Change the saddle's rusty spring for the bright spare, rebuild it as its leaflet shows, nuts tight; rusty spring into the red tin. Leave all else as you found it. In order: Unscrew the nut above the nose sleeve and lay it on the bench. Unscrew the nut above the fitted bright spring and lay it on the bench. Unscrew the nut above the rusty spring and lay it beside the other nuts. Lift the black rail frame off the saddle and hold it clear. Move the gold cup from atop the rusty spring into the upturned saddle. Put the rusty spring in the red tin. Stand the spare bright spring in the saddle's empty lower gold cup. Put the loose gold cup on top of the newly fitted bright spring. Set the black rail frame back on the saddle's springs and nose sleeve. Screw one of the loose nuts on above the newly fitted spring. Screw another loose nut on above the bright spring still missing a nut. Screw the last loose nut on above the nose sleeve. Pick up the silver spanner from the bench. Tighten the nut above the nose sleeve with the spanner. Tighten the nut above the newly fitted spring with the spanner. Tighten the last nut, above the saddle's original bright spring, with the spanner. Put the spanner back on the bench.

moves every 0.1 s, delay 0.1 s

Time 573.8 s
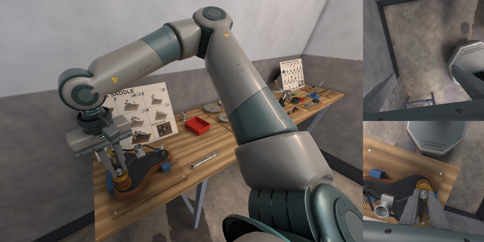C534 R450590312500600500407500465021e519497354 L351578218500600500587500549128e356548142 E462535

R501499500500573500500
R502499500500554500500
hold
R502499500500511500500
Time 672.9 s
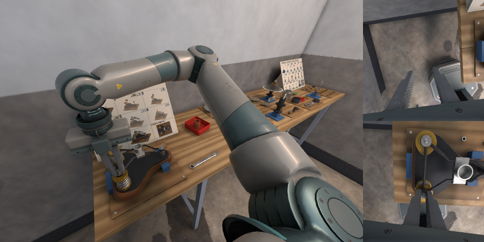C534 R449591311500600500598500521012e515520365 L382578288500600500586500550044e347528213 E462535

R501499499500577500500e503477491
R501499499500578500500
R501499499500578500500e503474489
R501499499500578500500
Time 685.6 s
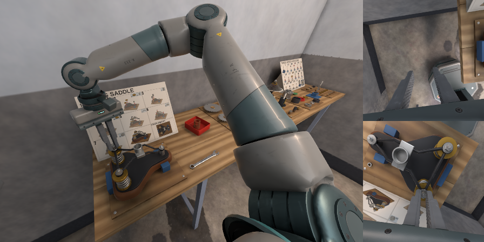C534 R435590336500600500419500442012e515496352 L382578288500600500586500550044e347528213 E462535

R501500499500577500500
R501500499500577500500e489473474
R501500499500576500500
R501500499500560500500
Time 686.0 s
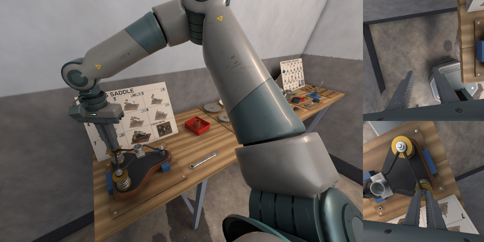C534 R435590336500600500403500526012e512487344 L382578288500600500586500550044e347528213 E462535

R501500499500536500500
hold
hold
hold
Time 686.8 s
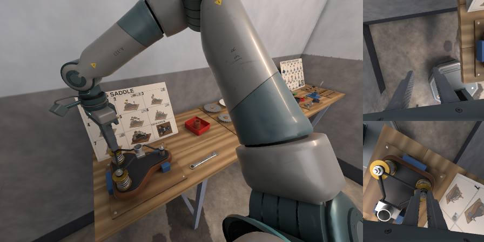C534 R435590336500600500423500564021e511484340 L382578288500600500586500550044e347528213 E462535

hold
R501499500500492500500e501510509
R501499500500471500500e505523523
R501499500500448500500
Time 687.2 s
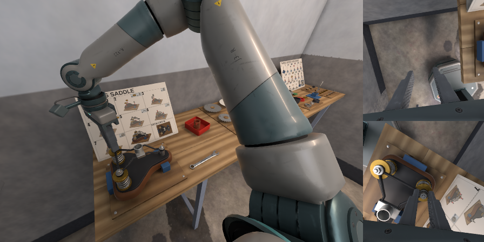C534 R435590336500600500413500550021e512486342 L382578288500600500586500550044e347528213 E462535

R501499500500432500500
R501499500500426500500
R501499500500425500500
R501499500500425500500
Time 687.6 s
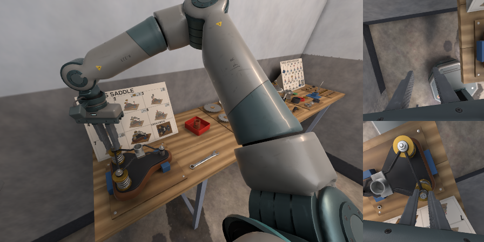C534 R435590336500600500405500469021e514496352 L382578288500600500586500550044e347528213 E462535

R501499500500425500500e503527519
R501500500500424501500
R501499499500424501500
R501500499500424500500e500525514
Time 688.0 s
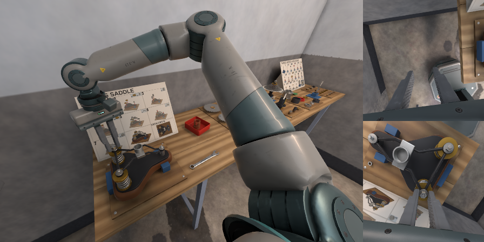C534 R435590336500600500463500407021e515505358 L382578288500600500586500550044e347528213 E462535

R502499499500424500500
R501500500500424500500
R501499499500424500500e498523510
R501500500500425500500
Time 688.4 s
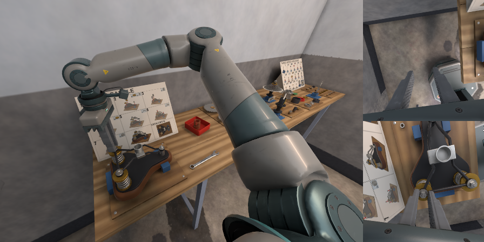C534 R435590336500600500547500412021e516512362 L382578288500600500586500550044e347528213 E462535

R501499500500425500500
R501499500500425500500e497521508
R501499499500424500500
R501500499500425500500e496516505
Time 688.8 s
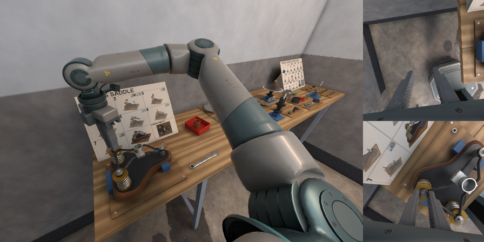C534 R435590336500600500595500469021e515519364 L382578288500600500586500550044e347528213 E462535

R502500499500428500500
R501500500500431500500e498510503
R501499500500430500500
R501499499500428500500e495511502
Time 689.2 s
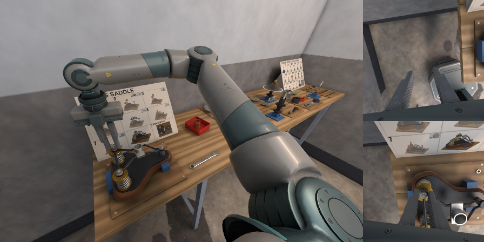C534 R435590336500600500588500548021e515523366 L382578288500600500586500550044e347528213 E462535

R501499499500425500500
R501499500501427500500
R501499500501446500500
R501500500501470500500
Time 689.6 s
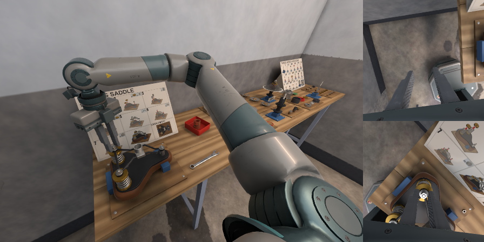C534 R435590336500600500526500597021e514528367 L382578288500600500586500550044e347528213 E462535

R501499499500489500500
hold
hold
hold
R501499500500500500479
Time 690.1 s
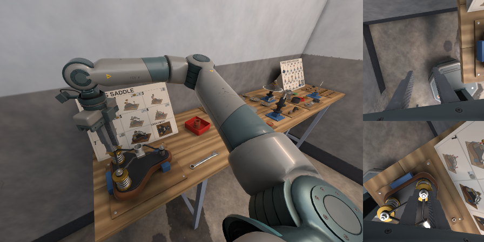C534 R435590336500600500516500599021e514528367 L382578288500600500586500550044e347528213 E462535

hold
R501499499
hold
R501499499500511500500e500496499
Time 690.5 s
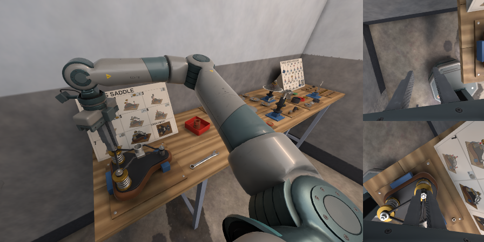C534 R435590336500600500516500599012e514528367 L382578288500600500586500550044e347528213 E462535

R501499499500534500500
R501499499500556500500
R501499499500570500500e502486496
R502499499500574500500
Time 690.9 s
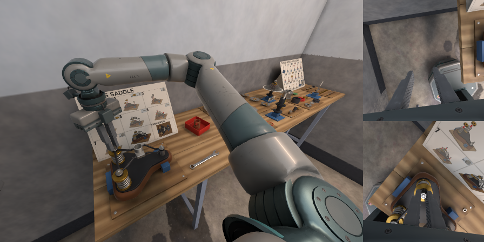C535 R435590336500600500562500579012e514525366 L382578288500600500586500550044e347528213 E462535

R502499499500576500500
R501499499500576500500e501482494
R501499499500576500500
R501499499500576500500
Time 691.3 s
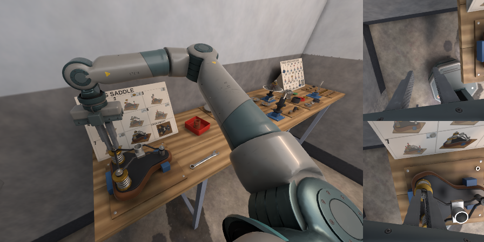C535 R435590336500600500600500503012e515519364 L382578288500600500586500550044e347528213 E462535

R501499499500576500500e500482493
R501499499500576500500
R501499499500576500500
R501499499500576500500e499480490
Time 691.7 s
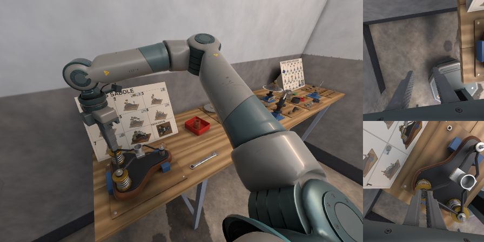C534 R435590336500600499558499418012e515513362 L382578288500600500586500550044e347528213 E462535

R501499499500576500500
R501499499501576500500
R501499499501576500500e497478487
R501499499501576500500
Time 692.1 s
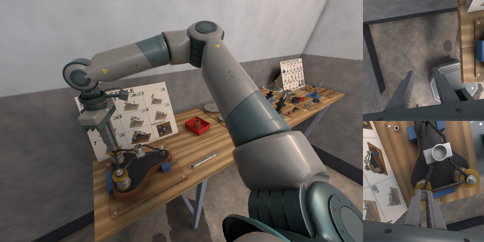C534 R435590336500600500485500401012e516505358 L382578288500600500586500550044e347528213 E462535

R501499499500576500500e495475483
R501499499500575500500
R501500499500575500500
R501500500500576500500
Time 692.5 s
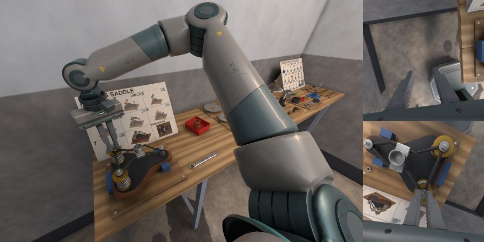C534 R435590336500600500415499447012e515497353 L382578288500600500586500550044e347528213 E462535

R501500500500576499500e491474476
R501500500500576499500
R501500500500576499500
R501500500500565499500
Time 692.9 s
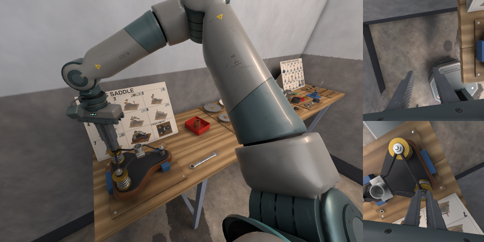C534 R435590336500600500409500542012e513487345 L382578288500600500586500550044e347528213 E462535

R501499500501542499500
hold
hold
R501499500500501500500
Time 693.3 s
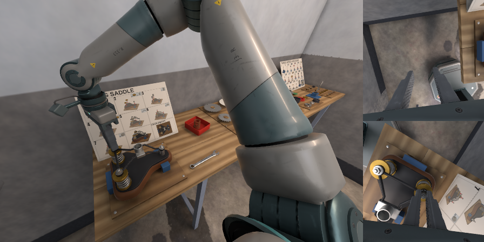C534 R435590336500600500423500564012e511483340 L382578288500600500586500550044e347528213 E462535

hold
R501499500500500500510
R501499500500500500509
hold
hold
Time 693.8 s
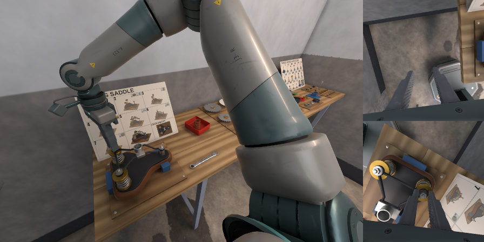C534 R435590336500600500423500564021e511484340 L382578288500600500586500550044e347528213 E462535

R502499499500497500500
R502500499500478500500e505519521
R502500499500454500500
R501500500500436501500
R501500501500427501500
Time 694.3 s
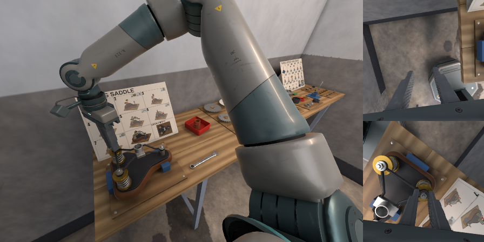C534 R435590336500600500404500529021e513490347 L382578288500600500586500550044e347528213 E462535

R501499500500425500500
R501499499500424500500
R501499499500425500500e502528519
R501499500500425500500
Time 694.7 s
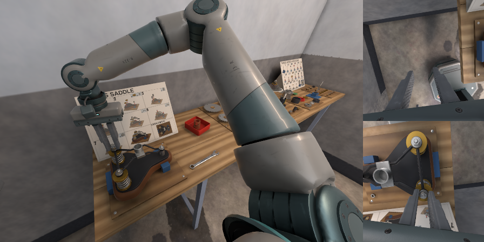C534 R435590336500600500411500455021e515500355 L382578288500600500586500550044e347528213 E462535

R501499500500425500500
R501499500500424500500e500525514
R501500500500424500500
R501500500500424500500
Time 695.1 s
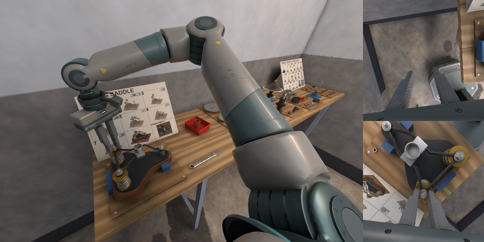C534 R435590336500600500477500403021e516508359 L382578288500600500586500550044e347528213 E462535

R501500499500424500500e498523511
R501499499500424500500
R502499499500424500500
R502499499500424500500e497521508
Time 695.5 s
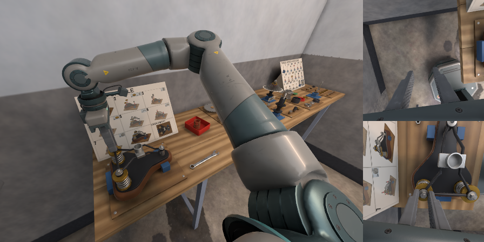C534 R435590336500600500560500420021e515515363 L382578288500600500586500550044e347528213 E462535

R502500500500425500500
R501499500500425500500
R501500499500427500500e495518505
R501499499500430500500
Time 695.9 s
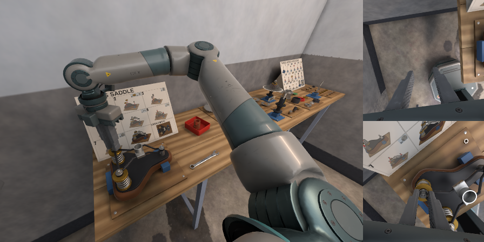C534 R435590336500600500600500504021e515522365 L382578288500600500586500550044e347528213 E462535

R501499499500431500500e497508502
R501499499500429500500
R501499500501426500500e496510502
R501500500501425500500
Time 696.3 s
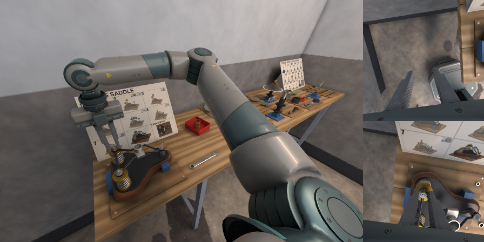C534 R435590336500600499573501568021e515525366 L382578288500600500586500550044e347528213 E462535

R501500500501439500500
R501500499500463500500
hold
hold
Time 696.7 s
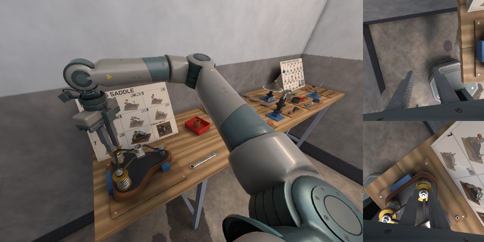C535 R435590336500600500518500598021e514528367 L382578288500600500586500550044e347528213 E462535

R501499500
hold
R501499500500500500479
hold
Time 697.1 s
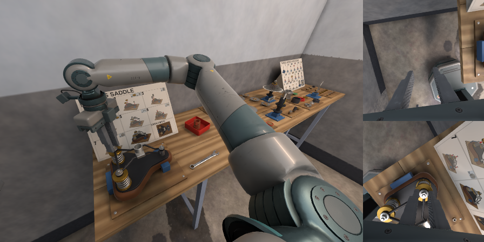C534 R435590336500600500517500599019e514528367 L382578288500600500586500550044e347528213 E462535

hold
hold
R501499499500506500500
R501499499500527500500e499494498
R501499499500550500500
